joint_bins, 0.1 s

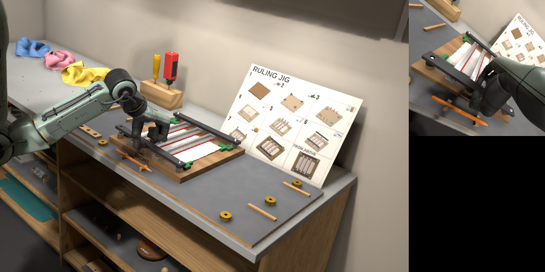R joints 27 -10 131 15 -85 -21, 460 -113 815, 3 -1 -100, 100 -5 3, 8, tips 23 37 128, 24 74 131, 8 54 76, -14 52 68. Torso joints 591. Base. Camera -349 -937 1406, 72 55 -42, 65 -75 12

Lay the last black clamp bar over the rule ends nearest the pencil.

128 128 127 128 129 128 0 128 128 128 128 128 128 128 128 128 128 128 128 128 128 128 128
